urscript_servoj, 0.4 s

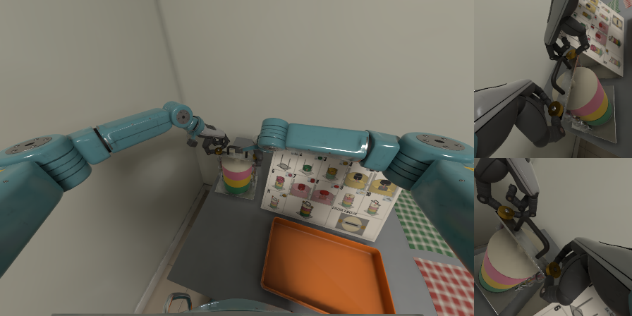R joints 83 25 -90 97 42 -77 79, 549 -76 193, 0 0 -100, 100 -2 0, 13, tips 17 27 106, 18 65 108, 6 45 64. L joints 82 26 -84 71 87 -50 -14, 592 79 191, 0 0 -100, -56 83 0, 9, tips 17 -30 106, 18 -64 107, 6 -45 63. Torso joints 352. Base. Head 0 46. Camera 134 0 629, 69 0 -72, 0 -100 0
servoj([1.4551, 0.4447, -1.5725, 1.6963, 0.7363, -1.3401, 1.3753]) # right
rq_move(220) # right
set_thumb([0.017, 0.027, 0.106]) # right
set_index([0.018, 0.065, 0.108]) # right
set_middle([0.006, 0.045, 0.064]) # right
servoj([1.4289, 0.4619, -1.4605, 1.2467, 1.5269, -0.8770, -0.2506]) # left
rq_move(231) # left
set_thumb([0.017, -0.030, 0.106]) # left
set_index([0.018, -0.064, 0.107]) # left
set_middle([0.006, -0.045, 0.063]) # left
set_torso([0.352])
set_base([0.000, 0.000, 0.0000])
set_head([0.0009, 0.8032])

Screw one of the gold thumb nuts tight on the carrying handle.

servoj([1.4552, 0.4426, -1.5726, 1.6930, 0.7372, -1.3402, 1.3747]) # right
rq_move(230) # right
set_thumb([0.018, 0.028, 0.105]) # right
set_index([0.018, 0.061, 0.106]) # right
set_middle([0.007, 0.045, 0.064]) # right
servoj([1.4272, 0.4588, -1.4568, 1.2419, 1.5369, -0.8819, -0.2716]) # left
rq_move(236) # left
set_thumb([0.016, -0.029, 0.106]) # left
set_index([0.017, -0.064, 0.107]) # left
set_base([0.000, 0.000, -0.0004])
set_head([0.0028, 0.8030])
